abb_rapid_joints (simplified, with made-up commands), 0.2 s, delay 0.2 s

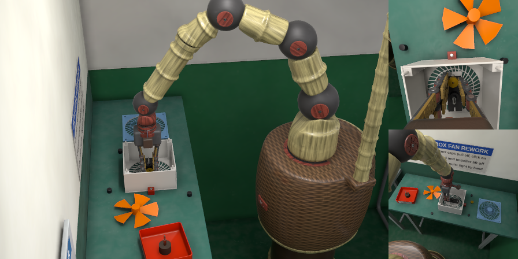R joints 28 23 36 90 0 32 -102, 521 -257 59, 0 0 -100, 96 -28 0, 22. Torso joints 250. Base. Camera 962 1227 1344, -31 -75 -59, -92 38 0
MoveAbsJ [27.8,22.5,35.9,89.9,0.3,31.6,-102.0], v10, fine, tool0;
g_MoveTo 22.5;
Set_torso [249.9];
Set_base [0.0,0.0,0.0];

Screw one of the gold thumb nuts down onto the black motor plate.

MoveAbsJ [28.0,22.5,35.9,89.9,0.6,31.6,-49.2], v10, fine, tool0;
g_MoveTo 16.4;
Set_base [-0.1,0.0,0.0];
